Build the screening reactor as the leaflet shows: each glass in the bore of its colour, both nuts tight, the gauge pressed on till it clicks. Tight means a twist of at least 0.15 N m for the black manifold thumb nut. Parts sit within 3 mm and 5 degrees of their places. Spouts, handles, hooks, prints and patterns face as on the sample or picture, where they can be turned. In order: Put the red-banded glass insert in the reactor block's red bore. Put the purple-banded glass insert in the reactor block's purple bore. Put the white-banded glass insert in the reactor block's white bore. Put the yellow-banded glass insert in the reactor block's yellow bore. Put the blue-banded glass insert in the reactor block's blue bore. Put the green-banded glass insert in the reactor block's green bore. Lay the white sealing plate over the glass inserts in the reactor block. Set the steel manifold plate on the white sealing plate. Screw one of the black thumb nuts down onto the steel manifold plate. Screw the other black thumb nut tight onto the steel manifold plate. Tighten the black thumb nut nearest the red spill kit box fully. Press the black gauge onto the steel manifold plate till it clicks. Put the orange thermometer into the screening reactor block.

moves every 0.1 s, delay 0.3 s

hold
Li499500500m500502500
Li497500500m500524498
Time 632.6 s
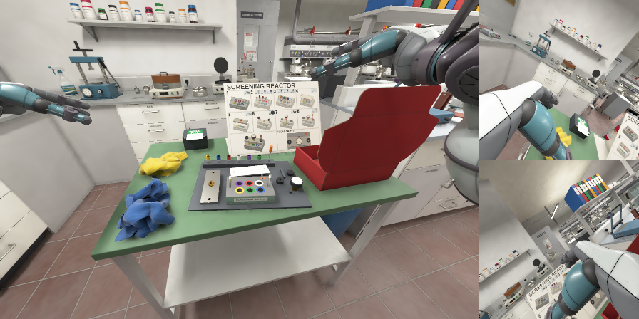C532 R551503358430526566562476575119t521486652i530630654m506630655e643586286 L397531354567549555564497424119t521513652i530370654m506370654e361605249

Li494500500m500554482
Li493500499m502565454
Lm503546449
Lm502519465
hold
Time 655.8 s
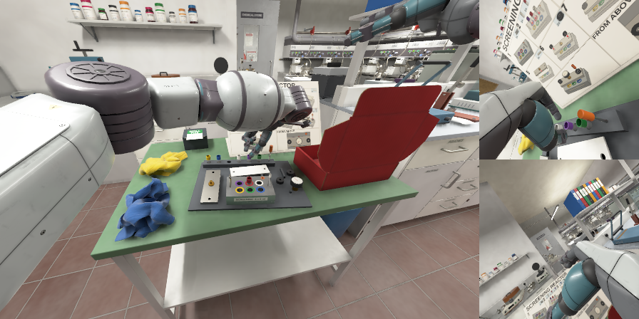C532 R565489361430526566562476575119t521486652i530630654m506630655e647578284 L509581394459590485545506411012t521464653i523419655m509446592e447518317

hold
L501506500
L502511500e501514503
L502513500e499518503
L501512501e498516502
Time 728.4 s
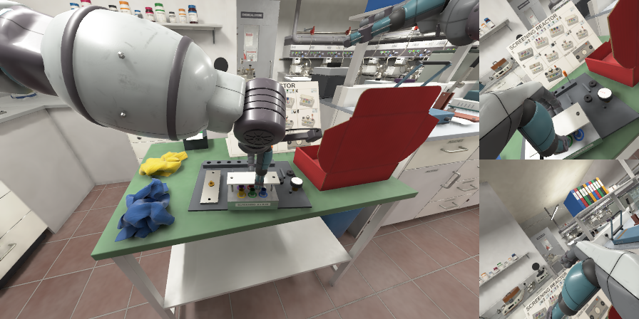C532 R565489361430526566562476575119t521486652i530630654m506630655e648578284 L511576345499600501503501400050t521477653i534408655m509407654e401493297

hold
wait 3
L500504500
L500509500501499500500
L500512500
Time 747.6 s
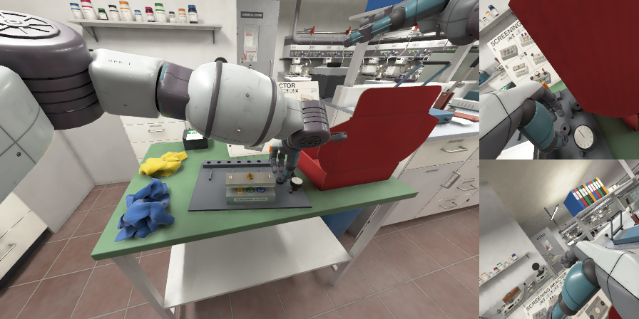C532 R565489361430526566562476575119t521486652i530630654m506630655e648578284 L536588365499600500519500402033t521469653i534415655m509415654e432506312

L500517500e503508503
L500514500e503505502
L500508500e501503501
hold
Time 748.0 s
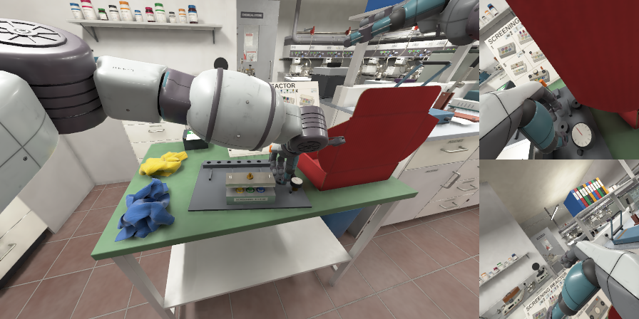C532 R565489361430526566562476575119t521486652i530630654m506630655e648578284 L536592365499600500519500402033t521469653i534415655m509415654e432507313

hold
Lt500498500i500502500m500501500
Lt500495500i500505500m500505500
hold
Lt500496500i500505500m500505500
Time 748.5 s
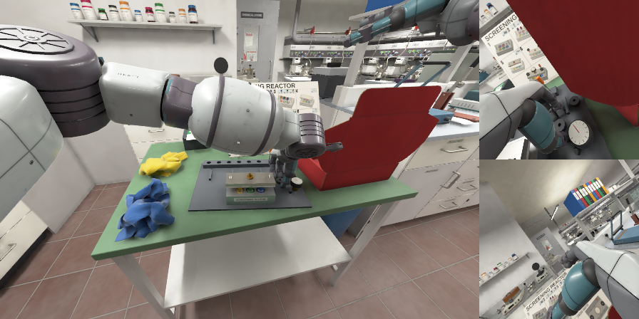C532 R565489361430526566562476575119t521486652i530630654m506630655e648578284 L536595365499600500519500402033t521469653i534415655m509415654e433509313

Lt500497500i500505500m500505500
Lt500501500i500501500m500505500
Lm500505500
Lt500496499i499503499m500500499
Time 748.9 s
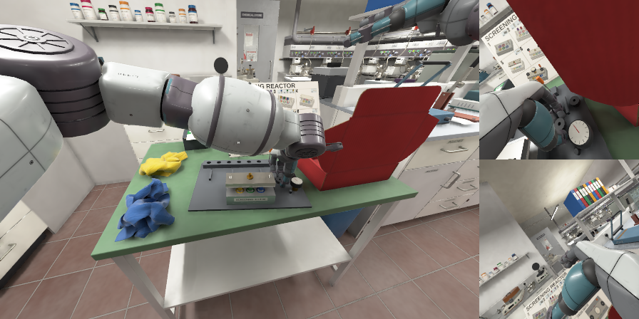C532 R565489361430526566562476575119t521486652i530630654m506630655e648578284 L536595365499600500519500402024t522465653i534420655m509420654e433509313

Lt501491498i499505499m500501499
hold
Lt501492498m500503499
Lt501492499i499505499
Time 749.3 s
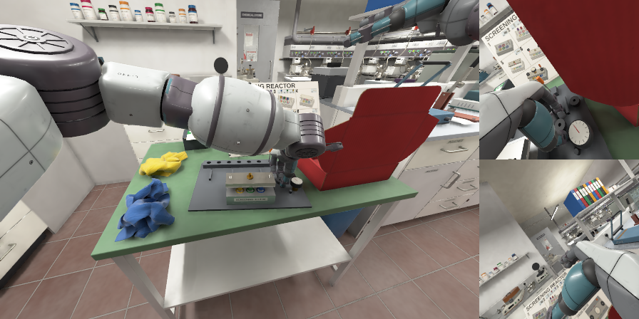C532 R565489361430526566562476575119t521486652i530630654m506630655e648578284 L536595365499600500519500402023t522466653i534422655m509424655e433509313

hold
hold
Lt501492498
L500499500t501491498
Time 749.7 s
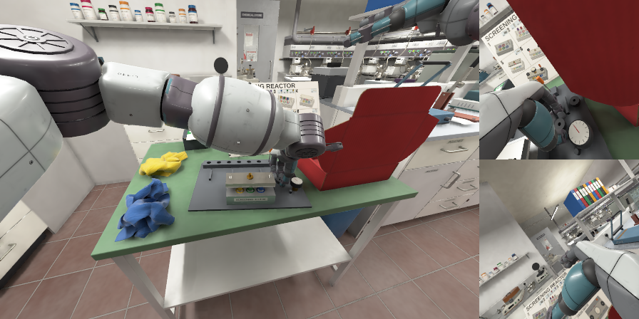C532 R565489361430526566562476575119t521486652i530630654m506630655e648578284 L536595365499600500519500402021t522464653i534422655m509423654e433509313

L500492500
L500483500i499506498
L500478500m500504498
L500475500e497486495
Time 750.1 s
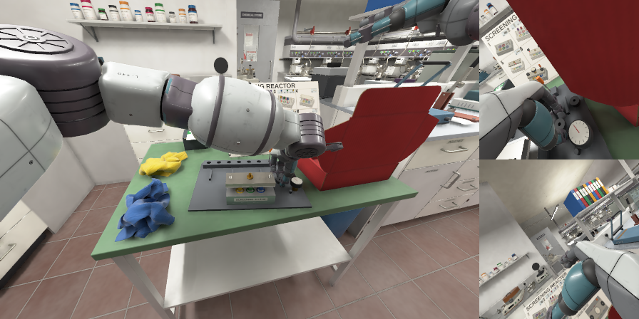C532 R565489361430526566562476575119t521486652i530630654m506630655e648578284 L536595365499600500519500402020t522464653i534422655m509423654e432509313

L498471499499499500500t501490497e498483494
L496467496e493481492
L489465488e485481490
L482467479e477479487
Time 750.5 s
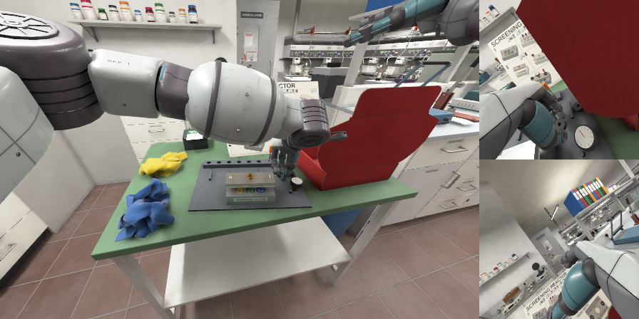C532 R565489361430526566562476575119t521486652i530630654m506630655e648578284 L536588365499600500519500402020t521464653i534423655m509424654e432505312

L476476473t501489498i499507498e472482486
L475489471e470488487
L481502479499500500500t501489497e478496492
L489509489499500500500
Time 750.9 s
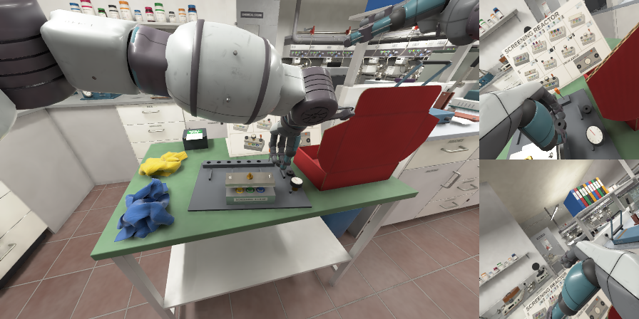C532 R565489361430526566562476575119t521486652i530630654m506630655e647578284 L531572360499600500520500402020t521464653i534423655m509424654e425496307

L495509495
hold
hold
hold
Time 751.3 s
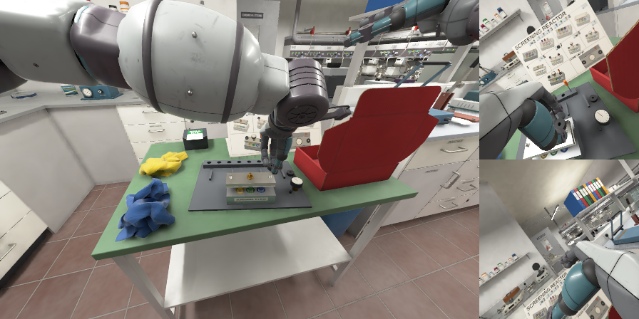C532 R565489361430526566562476575119t521486652i530630654m506630655e648578284 L523570351500600500520500402020t521463653i534423655m509423654e416494304

hold
hold
hold
L500501500501500499500
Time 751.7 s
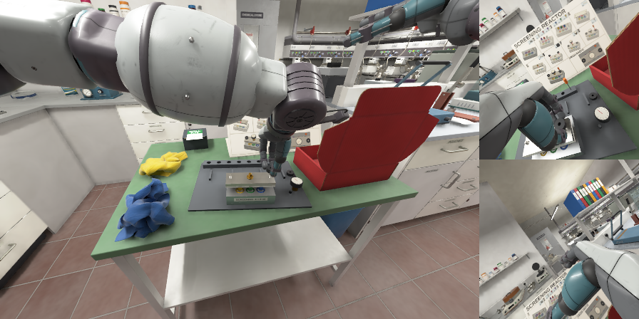C532 R565489361430526566562476575119t521486652i530630654m506630655e648578284 L523571350500600499520499402020t521463653i534423655m509423654e416494304

L500503498502500498500
L500504497502500498500
hold
L500502500
L500503501
L500505500
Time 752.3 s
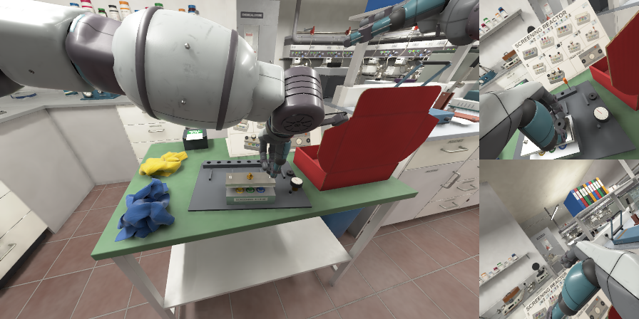C532 R565489361430526566562476575119t521486652i530630654m506630655e648578284 L523572350502600501520501402020t521463653i534423655m509423654e415495304

L500506500
L499506500
L500504500
hold
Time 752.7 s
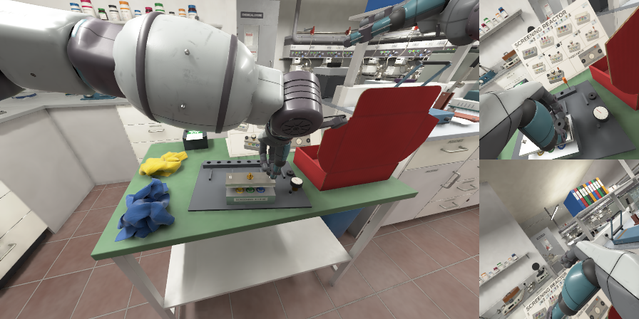C532 R565489361430526566562476575119t521486652i530630654m506630655e648578284 L523573350502600501520501402020t521463653i534423655m509423654e415496304

L500500500
hold
hold
hold
hold
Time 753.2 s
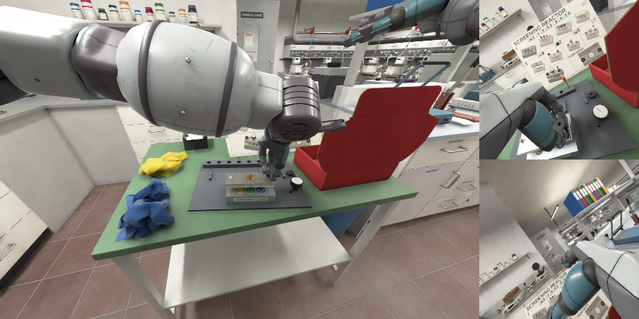C532 R565489361430526566562476575119t521486652i530630654m506630655e648578284 L523575350502600501520501402020t521464653i534423655m509423654e415497305

Lt501493498i499505498m500503499
Lt500498500i500501500m500501500
Lt500501500i500499500m500499500
hold
Li500499500m500499500
Lt500501500i500499500m500499500
Lt500503500i500497500m500496500
Lt500506500i500493500m500493500
Lt500504500i500495500
Lt501501500
L500500501
L500499504499501501500
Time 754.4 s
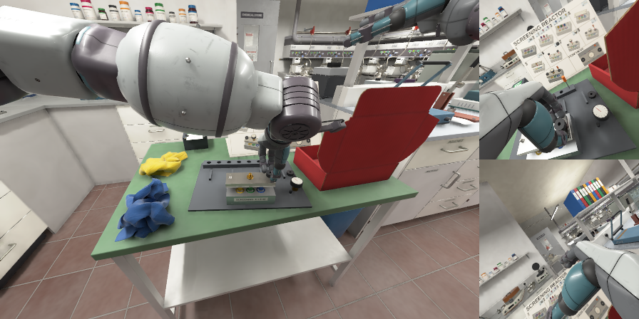C532 R565489361430526566562476575119t521486652i530630654m506630655e648578284 L523575350502600501520501402027t521467653i534419655m509419654e415497305

L498499506498501502500
L490499507
L483500507e488499495
L483500513t499496500e489498495
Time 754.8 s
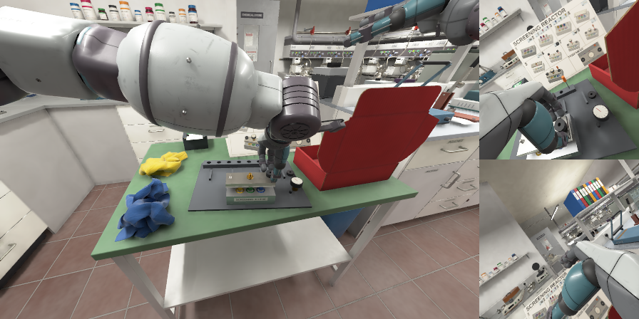C532 R565489361430526566562476575119t521486652i530630654m506630655e648578284 L523575350501600501520500402034t521469653i534415655m509415654e415497305

L489500519t499494500e494503499
L499501521e503505503
L509501520t502493499
L517501513
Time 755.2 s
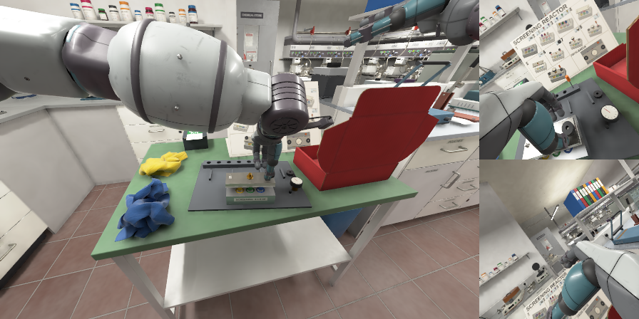C532 R565489361430526566562476575119t521486652i530630654m506630655e648578284 L517575354500600499519499402039t521474654i534415655m509415654e411496304

L521500504t503498500
L520500495t503501500
L517501487t503504501
L509501481t501505501e508495500
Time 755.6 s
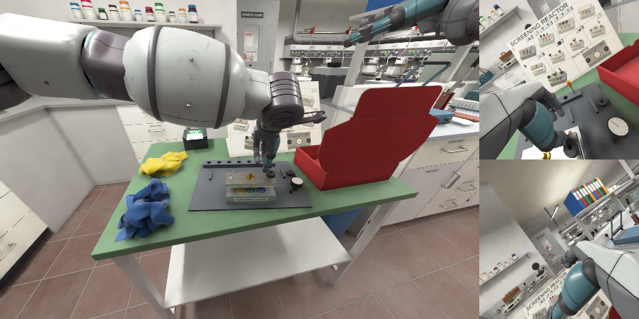C532 R565489361430526566562476575119t521486652i530630654m506630655e648578284 L520575362500600499519499402030t520465653i534415655m509415654e415498305

L501501479t500506501e500493497
L491500482t498505501
L483500487t497505501
L479500495t496503500
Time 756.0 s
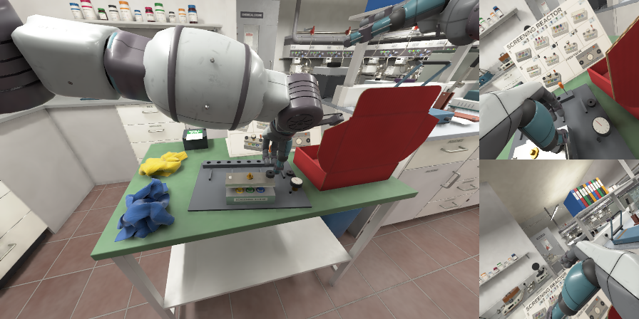C532 R565489361430526566562476575119t521486652i530630654m506630655e647578284 L527575357500600500519500402030t524465653i534415655m509415654e420498307

L479500504t496501499
L483501513t496499499e488501496
L490501519t497497499e495500498
L500500521t499495499
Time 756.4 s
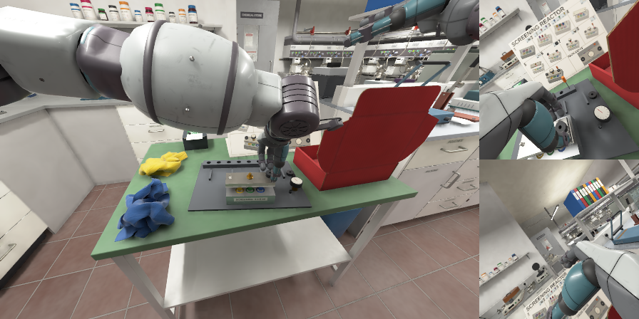C532 R565489361430526566562476575119t521486652i530630654m506630655e647578284 L522576352500600500519500402036t524471654i534415655m509415654e414497305

L508500519t501494500
L516500513t504494500
L522500505t505496500
L522500495t505500501
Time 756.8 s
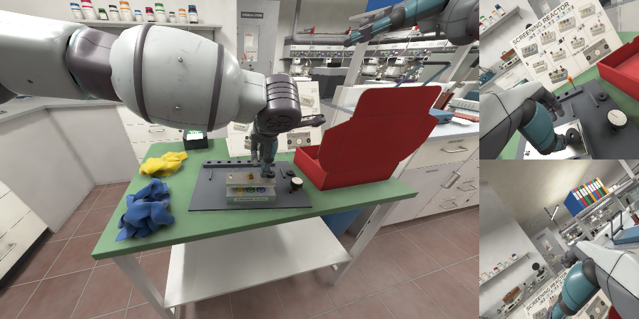C532 R565489361430526566562476575119t521486652i530630654m506630655e648578284 L517576358500600499519499402038t517473653i534415655m509415654e412498304

L518501487t505503501
L510501481t503505501e508494500
L502501478t501507501
L492501478t499506501
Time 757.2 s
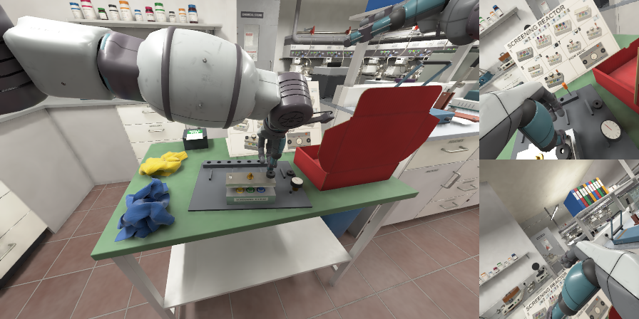C532 R565489361430526566562476575119t521486652i530630654m506630655e648578284 L524575361500600499519499402028t520463652i534415655m509415654e418499306

L487501481t498506501
L491501489t497504500
L497500497t497501500
Lt498498500
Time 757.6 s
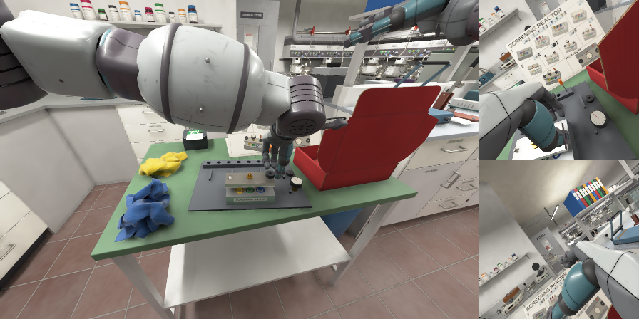C532 R565489361430526566562476575119t521486652i530630654m506630655e647578284 L525576353500600500519500402032t525468653i534415655m509415654e418497306

Lt499498500
hold
L500500500
hold
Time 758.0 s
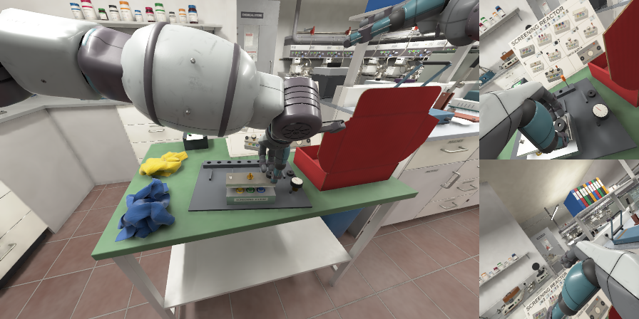C532 R565489361430526566562476575119t521486652i530630654m506630655e648578284 L523576350500600500519500402035t521471654i534415655m509415654e416497305

hold
hold
L499499502500500501500
L497498505
L490498506500499501500
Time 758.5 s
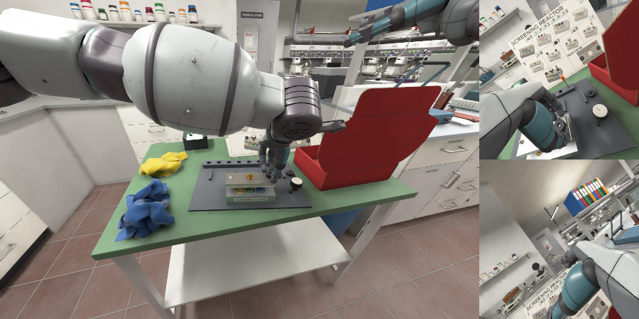C532 R565489361430526566562476575119t521486652i530630654m506630655e648578284 L523576350500600500519500402034t521470654i534415655m509415654e416497305

L483499507e486499495
L483500512500500500500t499497499e487499495
L488500518t500495499
L498500521t501493499
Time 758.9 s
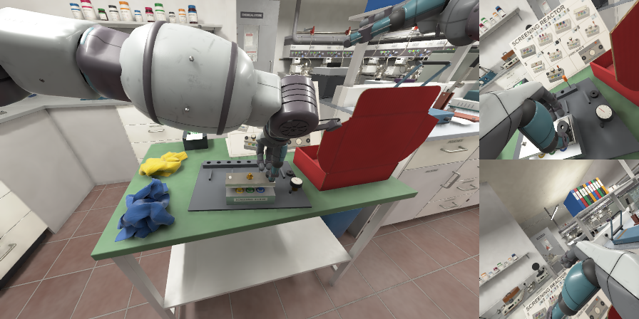C532 R565489361430526566562476575119t521486652i530630654m506630655e647578284 L520576352499600499520500402037t522472654i534415655m509415654e415497305

L507500521
L516500514t503495499
L521501506e519499506
L521501496t503501500
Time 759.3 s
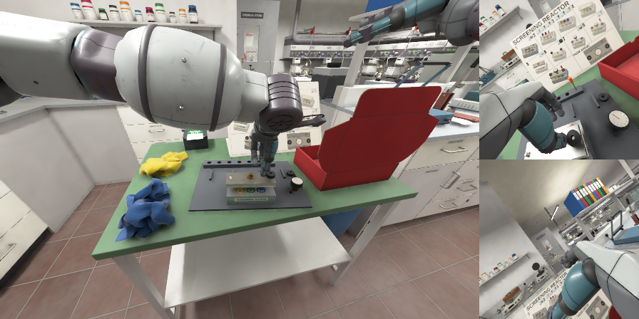C532 R565489361430526566562476575119t521486652i530630654m506630655e648578284 L517576358499600499520499402035t519471653i534415655m509415654e412498304

L518500488
L510500481t501504501
L501500479t499505501
L491500481t498505501
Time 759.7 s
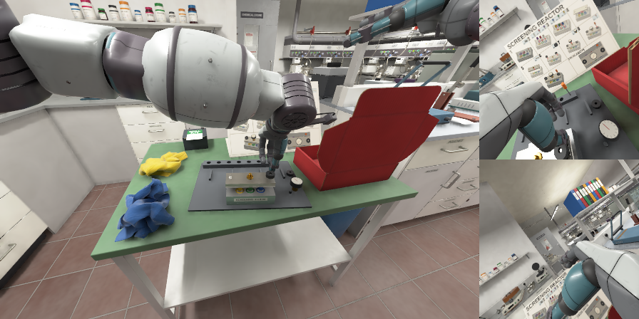C532 R565489361430526566562476575119t521486652i530630654m506630655e647578284 L525576361499600499520499402029t523464652i534415655m509415654e419498307

L484500486t497505501e486494493
L479500494t495504501
L478500502t495501500
L482501512t495499500
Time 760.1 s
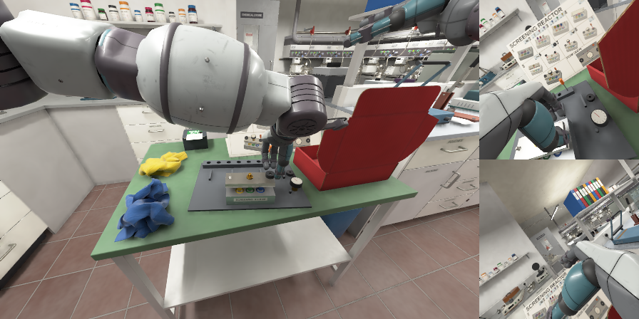C532 R565489361430526566562476575119t521486652i530630654m506630655e647578284 L524576352499600500520500402033t525469653i534415655m509415654e419497306

L488501519t497497499
L499500522t500497499
L508499521t502498500e512502505
L516500514t502499500e517500506
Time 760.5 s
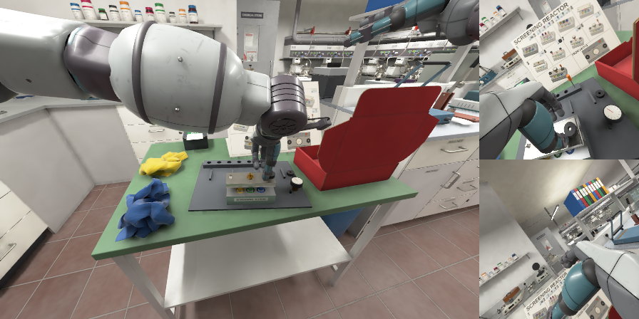C532 R565489361430526566562476575119t521486652i530630654m506630655e648578284 L517576355499600500520500402037t519472654i534415655m509415654e412497304

L522500507t504499500e521500507
L524501497e521499506
L522501487t504502501e519497504
L513500479t501502501
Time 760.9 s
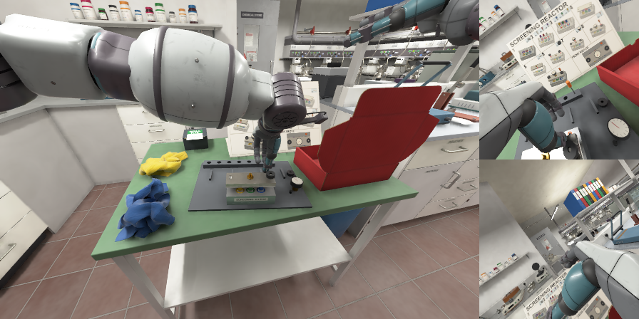C532 R565489361430526566562476575119t521486652i530630654m506630655e648578284 L520576362499600499520499402032t519467653i534415655m509415654e415498305

L502499476t500501500
L490501478t499500500
L483502483
L488501491t499500500e489496495
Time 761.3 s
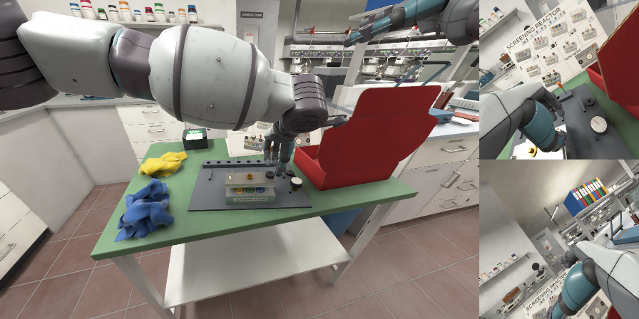C532 R565489361430526566562476575119t521486652i530630654m506630655e647578284 L527576356499600500520500402034t523469654i534415655m509415654e422497307

L496500497
hold
hold
hold
